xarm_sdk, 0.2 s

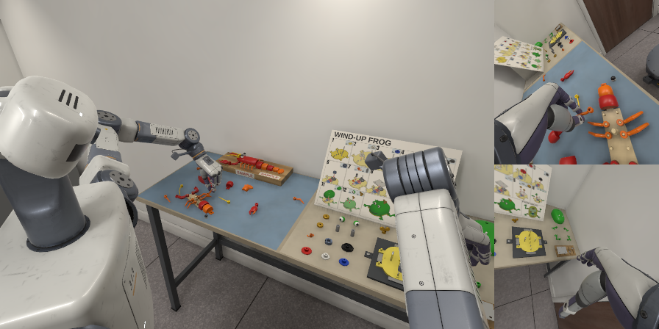R 633 -128 289, 0 0 -100, 100 0 0, 96, tips 15 -12 123, 21 106 124, 4 106 125, -13 107 122, -28 104 102. L 351 595 50, 1 -1 -100, -67 74 -1, 0, tips 15 -38 125, 17 -54 126, 7 -44 66, -10 -41 59, -22 -40 54. Base. Camera 228 -386 685, 24 85 -48, 96 -29 -3
right.set_servo_cartesian([632.6, -128.4, 289.0, 180.0, 0.0, 90.0])
right.set_gripper_position(850)
right.move_thumb(14.9, -12.0, 123.1)
right.move_index(21.1, 105.6, 124.2)
right.move_middle(3.9, 106.3, 125.3)
right.move_ring(-12.5, 106.7, 121.6)
right.move_little(-28.1, 104.4, 102.2)
left.set_servo_cartesian([351.2, 594.8, 49.7, -179.5, 0.0, -138.1])
left.set_gripper_position(0)
left.move_thumb(15.3, -37.9, 125.3)
left.move_index(17.0, -54.4, 126.3)
left.move_middle(6.9, -43.8, 66.4)
left.move_ring(-9.8, -41.5, 59.0)
left.move_little(-21.6, -40.3, 53.5)
base.move(0.0, 0.0, 0.0)

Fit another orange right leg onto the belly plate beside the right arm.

right.set_servo_cartesian([633.0, -128.6, 288.7, 180.0, 0.0, 90.0])
left.set_servo_cartesian([321.7, 626.3, 44.9, -179.7, -0.1, -153.7])
left.set_gripper_position(5)
left.move_thumb(18.2, -46.9, 122.3)
left.move_index(17.4, -46.1, 124.3)
left.move_middle(6.9, -43.8, 66.3)
left.move_ring(-9.9, -40.9, 59.7)
left.move_little(-21.0, -40.3, 54.2)
base.move(-0.1, 0.0, 0.0)
